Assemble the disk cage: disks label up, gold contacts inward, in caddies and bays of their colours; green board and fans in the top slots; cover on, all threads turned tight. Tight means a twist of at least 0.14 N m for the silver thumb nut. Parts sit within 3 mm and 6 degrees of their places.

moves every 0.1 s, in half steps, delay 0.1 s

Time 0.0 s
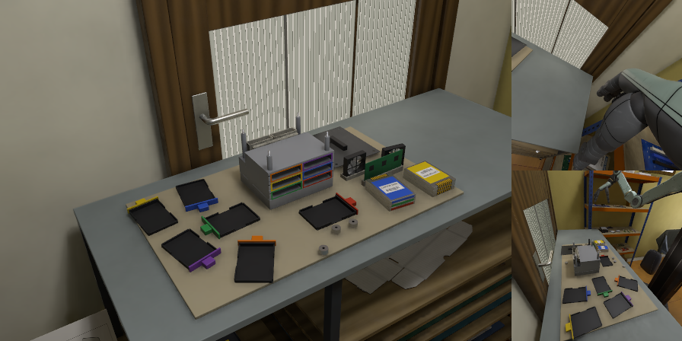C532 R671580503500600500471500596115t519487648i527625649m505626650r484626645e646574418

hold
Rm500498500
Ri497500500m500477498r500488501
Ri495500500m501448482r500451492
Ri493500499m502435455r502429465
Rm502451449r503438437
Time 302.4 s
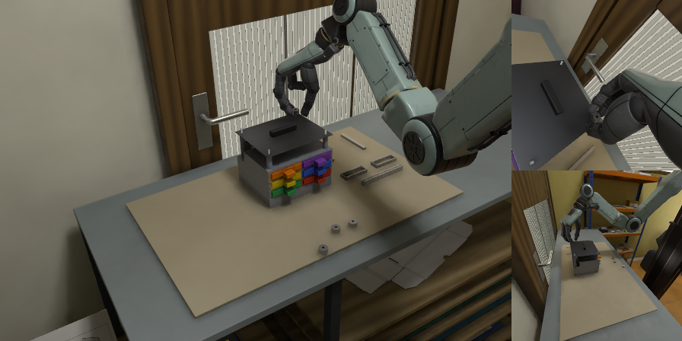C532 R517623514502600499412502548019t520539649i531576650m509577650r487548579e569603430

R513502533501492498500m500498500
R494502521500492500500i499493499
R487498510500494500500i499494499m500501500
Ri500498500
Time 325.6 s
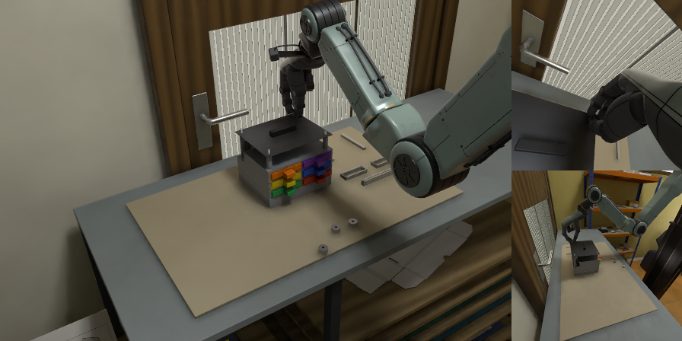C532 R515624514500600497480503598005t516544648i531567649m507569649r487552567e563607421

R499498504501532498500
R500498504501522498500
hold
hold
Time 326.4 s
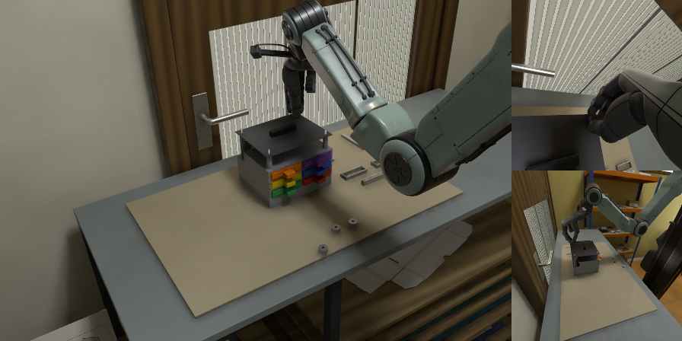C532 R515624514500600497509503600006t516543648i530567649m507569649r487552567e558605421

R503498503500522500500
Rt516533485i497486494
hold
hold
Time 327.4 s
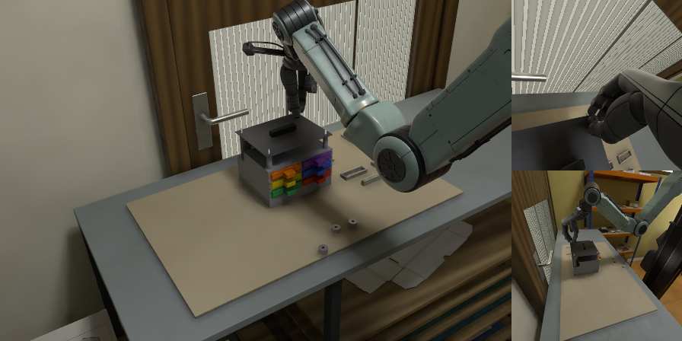C532 R515623515500600497521503598011t515540649i531569649m507570649r487552567e556604422

R506468472500490500500t501496500i500505500m500505500r500500501
R510476446500480500500t502492500i500509500m500508500r500498505
R516486418500470500500t502493500i500508501r500498506
R522496397500460500500t502496500i500504501m501504500r500499506
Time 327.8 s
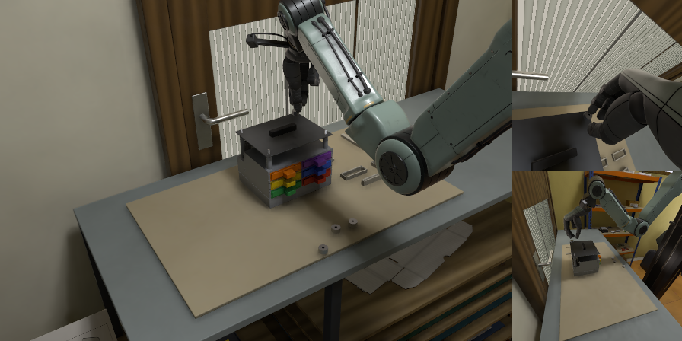C532 R516617509500600498514502599017t517538648i531574649m507574649r487552568e557606420

R529504387500450500500r500499507
R533510382500442500500r500499506
R534516391500436500500r500498505
R534524402498434499500t501500500i500501500
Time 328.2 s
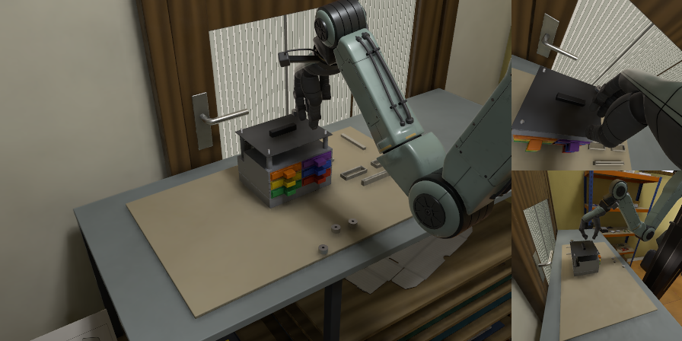C532 R522617485500600499478501598025t519534648i530578650m508578649r487549577e569616403

R529542408498434499500
R524564411498434499500
R518582415499438502500
R514594420499444502500
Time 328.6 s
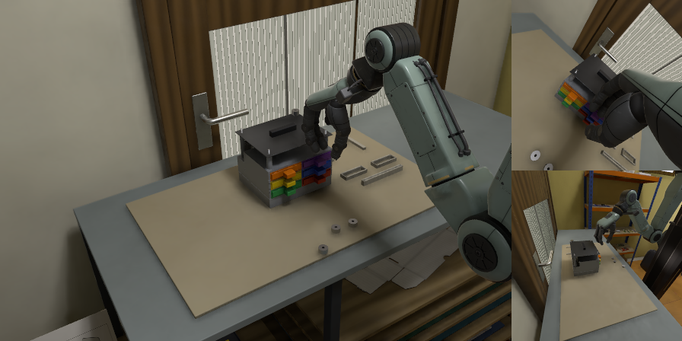C532 R528626464501600500434501575026t519534648i531579650m508578649r487548580e583621385

R510592429497456501500
R505584444497466501500
R502564460499476502500
R501542475500484500500
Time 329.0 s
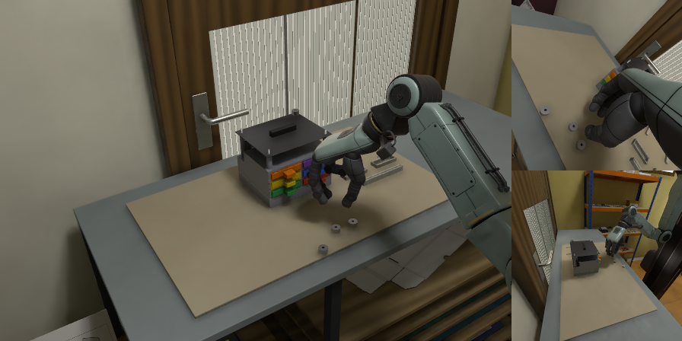C532 R530645449500600500412500548026t519534648i531579650m508578649r487548580e591622367

R501522487
R500506496
hold
R500500500
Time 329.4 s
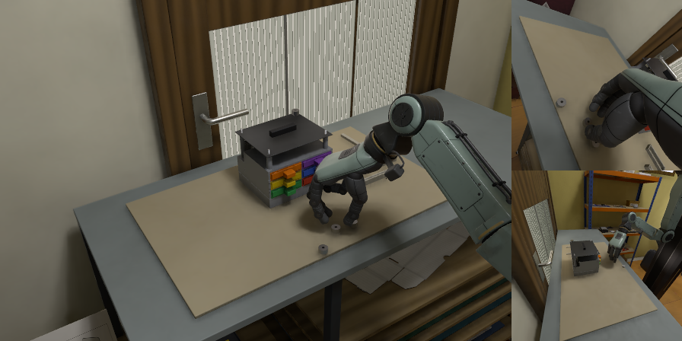C532 R530651445500600501409500541026t519534648i531579650m508578649r487548580e593621363

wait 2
R500512500499498502500
R500526500
R500530500
R500524500
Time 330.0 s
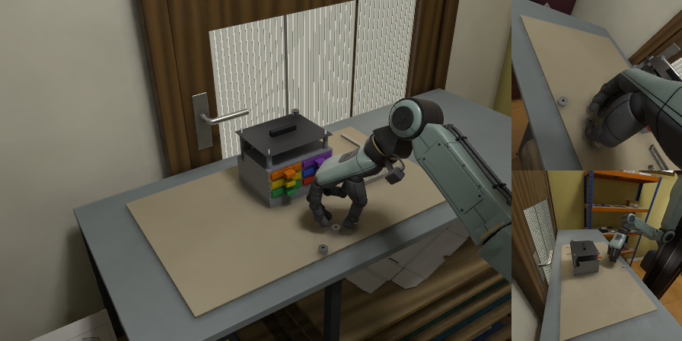C532 R530654445500600500409500541026t519534648i531579650m508578649r487548580e593621362

R501514498
hold
hold
hold
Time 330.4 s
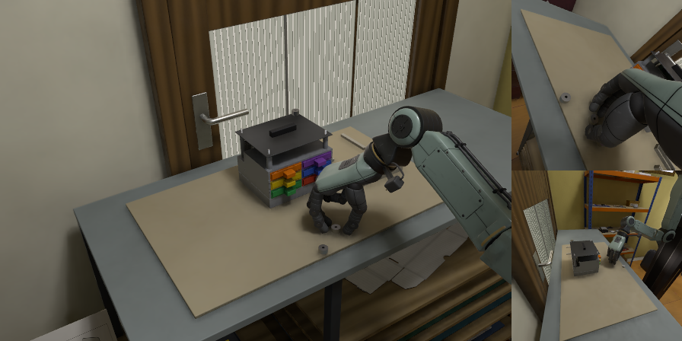C532 R530657445500600500409500541025t519534648i531579650m508578649r487548580e594621362

Rt500502500i500497500m500498500
Rt500506500i500493500m500494500
Rt500509500i500490500m500491500
Rt501504499i500498499m500499500
R497504501500500500500t502517496i499494498m499494498r500501497
Rt503527490i498489495m499489495r500500496
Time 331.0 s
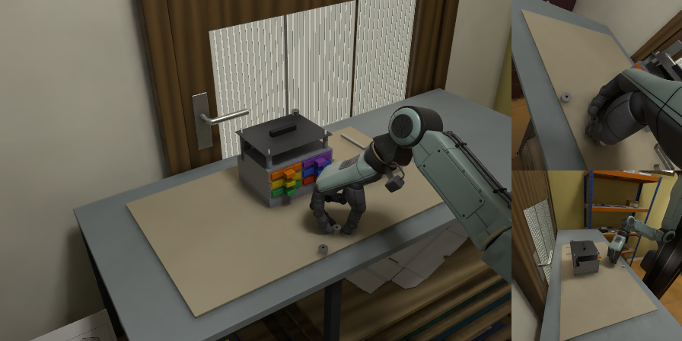C532 R531657445500600500409500541014t519538649i531571650m508572649r487548580e594621362

Rt504534487i498484495m499485494
Rt503529488i498484494r500500497
Rr500500497
Rt503525489i497486494r500500497
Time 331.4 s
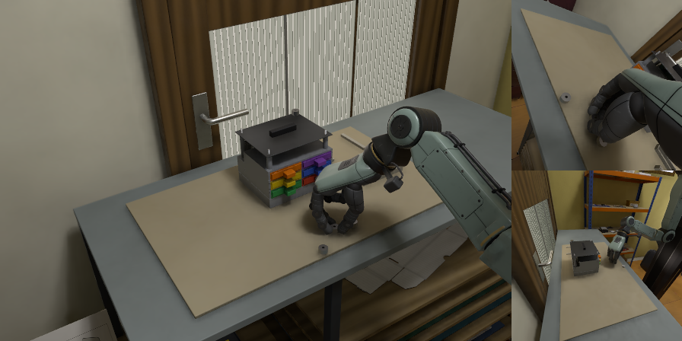C532 R530657445500600500409500541006t520545647i531570649m508570649r487548575e594621362

Rt503523491i497488496m500489495r500500497
Rt503521492i497489496m500490496r500501497
Rt503519493m500491496r500501497
R500498500t503517493i497490496m499492496r500501497
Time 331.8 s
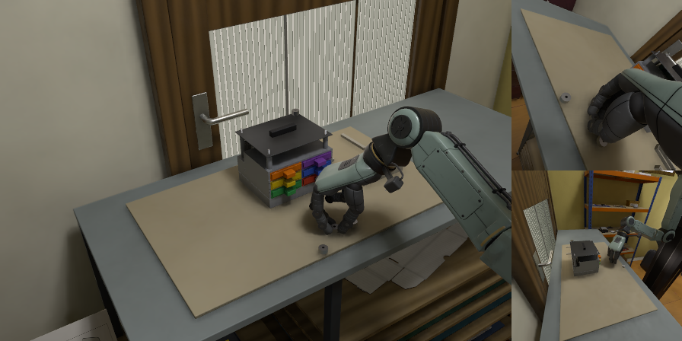C532 R530657445500600500409500541006t519545647i531570649m508570649r487549572e594621362

R500486500t502513496i498492497m499494497r500501497e500486500
R500468500e500468500
R500452500t502516495i498491497m500493497r500502499e499458502
R500446500t502518494i498490497e499458504
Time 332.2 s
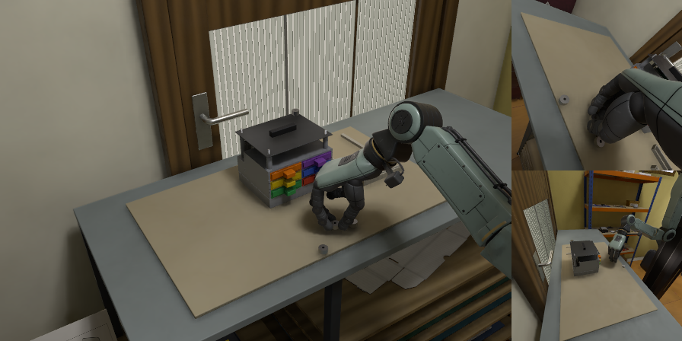C532 R530653445500600500409500541007t520544648i531570649m507570648r487550568e594618362

R500452500e499460502
R500460500t502517494e500460500
R500464500e500460500
R500464500t502515494i498491496m500494497e500460500
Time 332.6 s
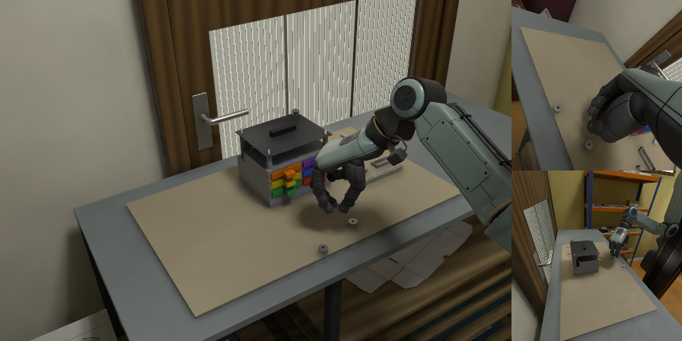C532 R530643445500600500409500541007t520544648i530570650m508570649r487552568e594609362

R500472500e501460498
Re501474496
Rt502517494i498490496m500493497
Rt503520493i498489496m500492497
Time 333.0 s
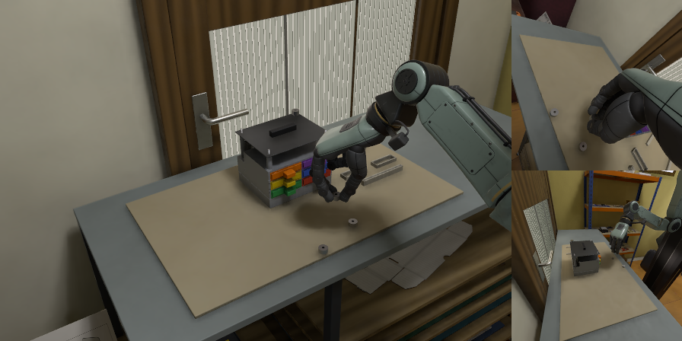C532 R530637445500600500409500541007t520544647i530570649m508570648r487552568e594601362

Rt503521492i498488496m500491496
hold
R499496502500498500500
R491488512500492500500m499491496
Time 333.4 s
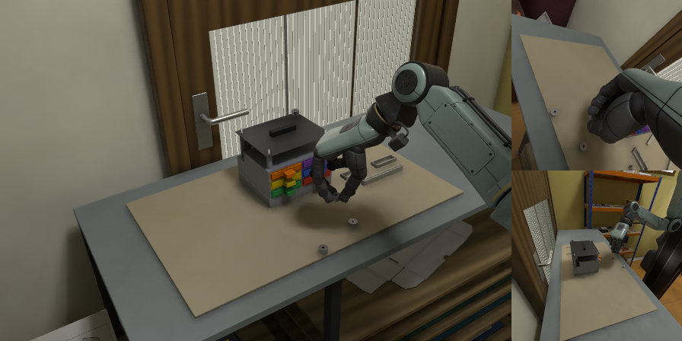C532 R530637445500600500409500541007t520544647i530570649m508570649r487552568e594601362

R481478523500482500500t502519493
R466464538500470500500
R455452551500460500500
R449444555498454499500t502518494i498489496m500492497
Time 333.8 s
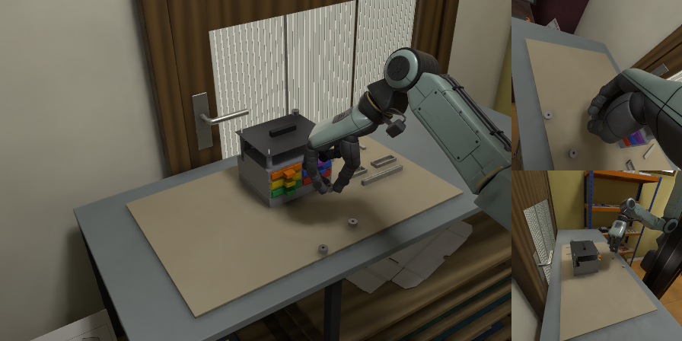C532 R526633450500600500404500528006t520544647i530570649m508570649r487552568e589602372

R445444554498452499500
R443448553500450500500
R440456550500448500500t502517494m500493497
R437466546500446500500i498490496
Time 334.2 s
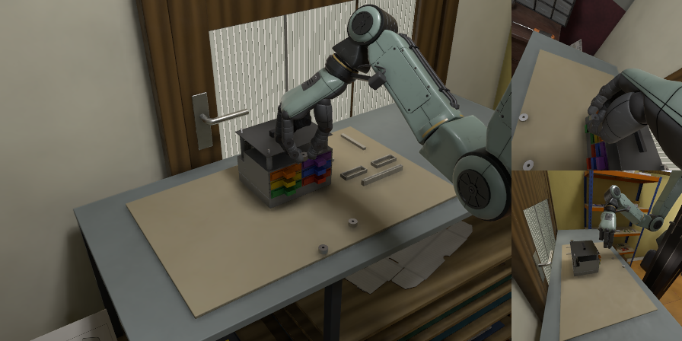C532 R514621462500600500400500491007t519544648i530570649m508570649r487552568e577599398

R443486538499448502500t502516494
R451504528499454502500
R466514517500466500500
R479512509502478501500
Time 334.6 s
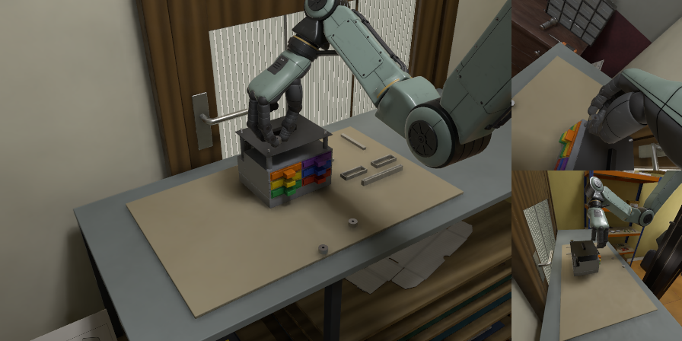C532 R502618470500600500411500454007t519544648i530570649m508570649r487552568e565589418

R491508501501490503500
R498502499t503517494
R500500500500500500500
hold
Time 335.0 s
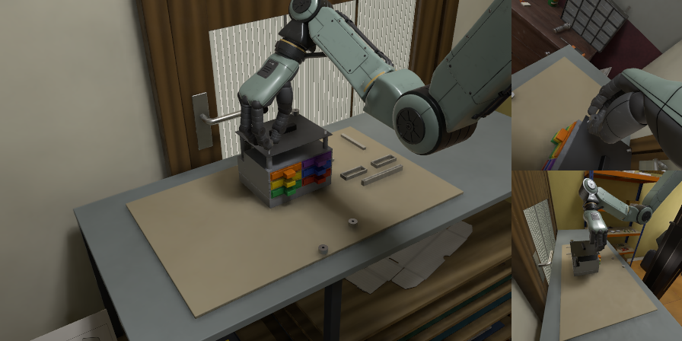C532 R499620471500600500417500445007t519544648i530569649m508570649r487552568e562587421

R500500500
hold
hold
hold
R502500501
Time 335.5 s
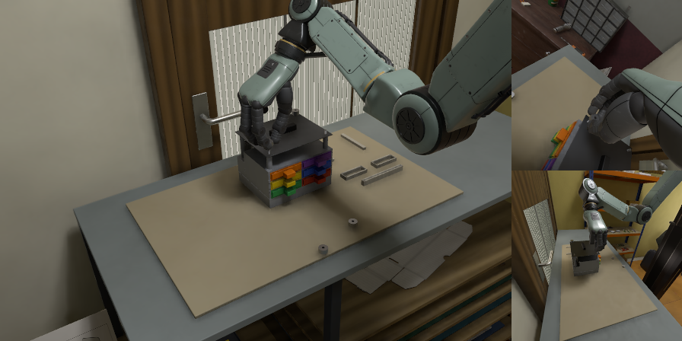C532 R499620471500600500417500445007t520544648i530570649m508570649r487552568e562587421

R502500501
hold
hold
R499506497
R497514497
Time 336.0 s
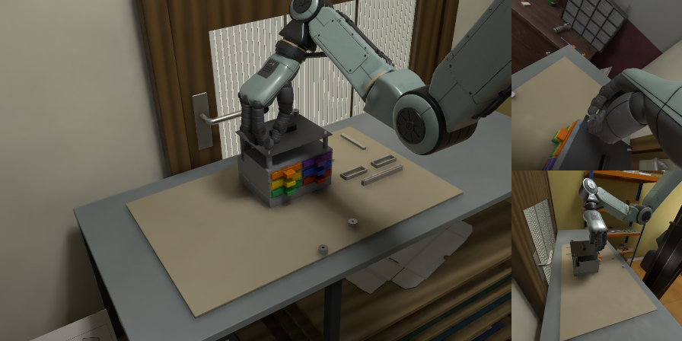C532 R499620472500600500417500445007t520544648i530570649m508570649r487552568e562587421

R497516497
R498514499
R500510500
hold
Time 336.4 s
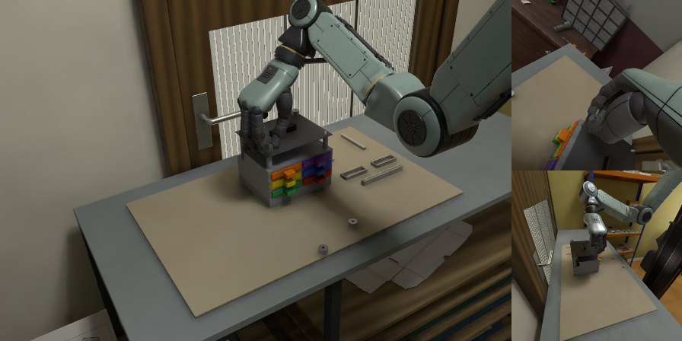C532 R498623471500600500417500445007t520544648i530569649m508570649r487552568e562587420

hold
R500500500500502500500
R500500500500506500500
R501500498500510500500
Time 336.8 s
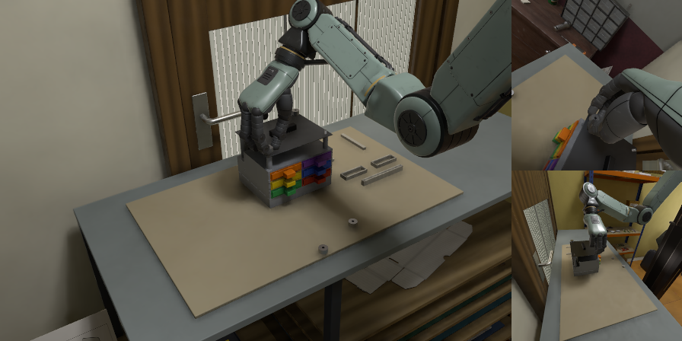C532 R499623471500600500416500445007t520543648i530569649m508569649r487552568e562587420

R500500500500512500500
R500500500501522498500
R498500499501534498500
R498500499501550498500
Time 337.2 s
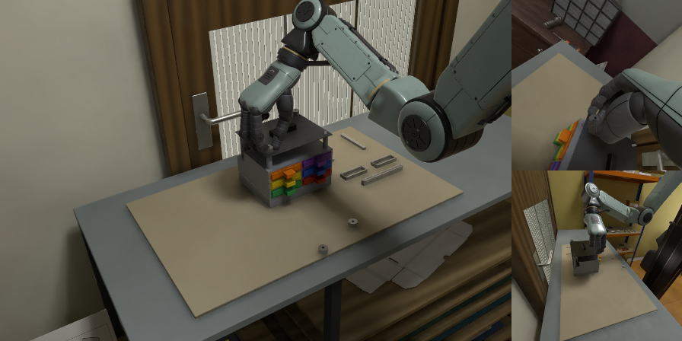C532 R499623471500600500411500455007t519543648i530569649m508570649r487552568e564589418

R498500499503564499500
R498500499503568499500
R498500499500568500500
R497500501500568500500
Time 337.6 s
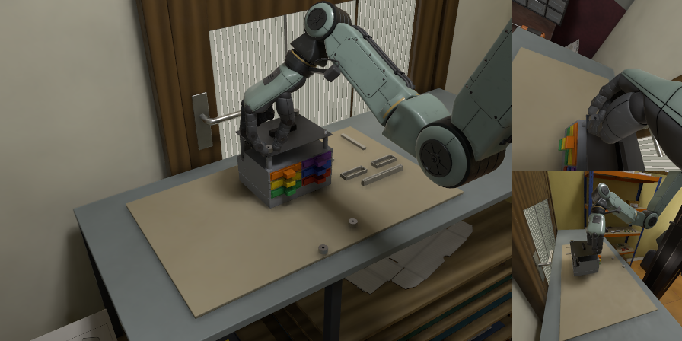C532 R498623471502600500400502498007t520543648i530569649m508569649r487552568e569595407

R497500501501568498500
R497498501501568498500
R499498502501566498500
R499498502501554498500
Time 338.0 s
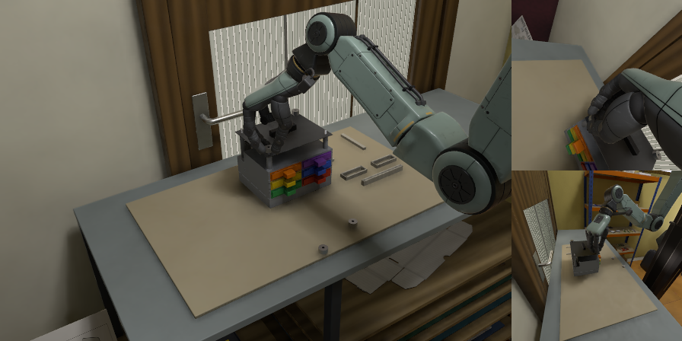C532 R498623471502600498412502548007t520543648i530569649m508569649r487552568e572598397

R499498502500538500500
R499498502502520501500
hold
hold
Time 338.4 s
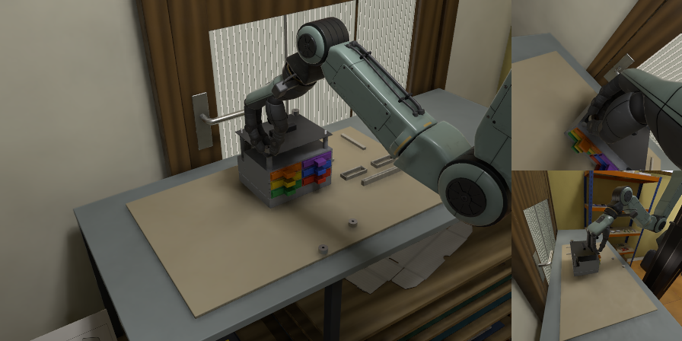C532 R498623471501600498431502572007t520543648i530569649m508569649r487552568e573599393

R500500504t501514496i499493498m500496498
R502500505t500505498i500498499m500499499
R507500509498496499500t500500499i500501500m500501500
R509502514498492499500t500499500
R514502518501490498500i499501500m500501500
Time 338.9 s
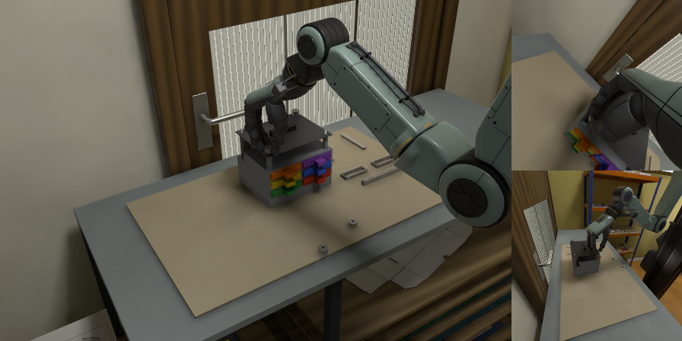C532 R499623471501600498430502572009t520541648i531570649m508569648r487552568e573599393

R514502518501490498500t499501500m500502501
R502502511498490499500m500502500
R486500503498490499500
R478498491500490500500t500499500i500501500m500502500r500499502
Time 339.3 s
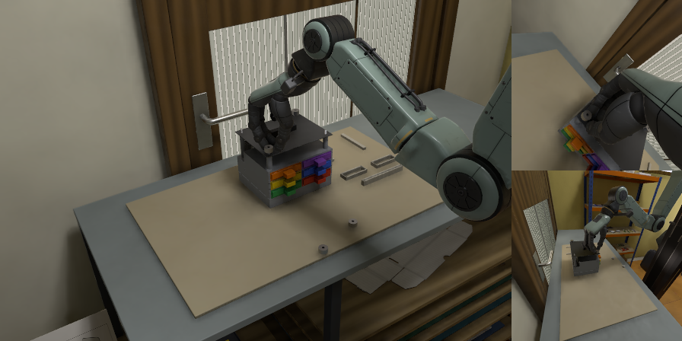C532 R500623475502600498426503567011t520541648i530572649m508571649r487552568e572599396

R474500484500490500500t500498500r500498505
R474500477500490500500r500498505
R474500473500490500500t506503499
R483500466499490502500t508507499
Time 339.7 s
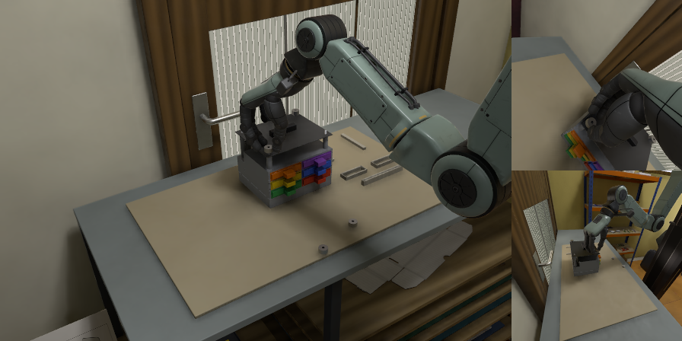C532 R496623472503600498421503561020t514533649i530572649m508573649r487550572e571598396

R498500467500492500500t506509498
R516502480500492500500t502504500r500500502
R529500498499490502500t499500501i500501501m500501501r500499504
R531500519500490500500t498498501r500499505
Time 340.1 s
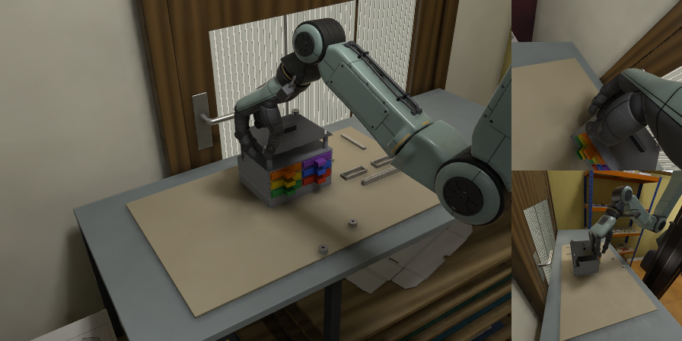C532 R495623466502600499417503556013t522540648i530573649m508573649r487549573e572599393

R532502534500492500500
R532504540498492499500m499493498
R528502539498492499500m499493498
R511502532501492498500i499494498m500498499
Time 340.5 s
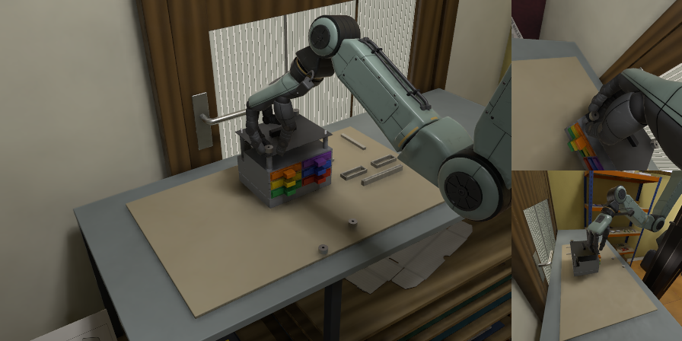C532 R501623471501600499413502549019t520538649i532579651m508575650r487548578e573599396

R492502521501492498500i499491497
R477500504501492498500i499493498m500501500
R470498488500490500500i500499500
R474500477500490500500i500502501r500500501
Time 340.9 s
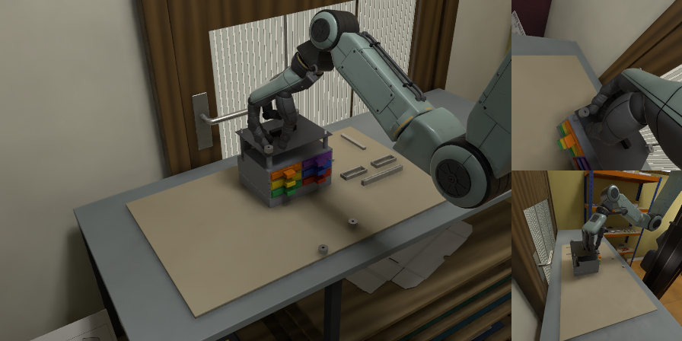C532 R500623476502600499410503544015t520538649i530572649m508573649r487548578e571597401

R480500475500492500500m500501500
R483500472500492500500
R484500468499490502500
R494500466499490502500t506507499
